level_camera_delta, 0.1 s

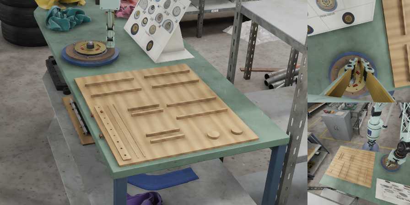R -153 842 1978, 0 100 0, 2 0 -100, 9. Base. Camera 919, 2 50 87, 100 -4 0

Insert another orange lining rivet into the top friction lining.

R500502500500500500491
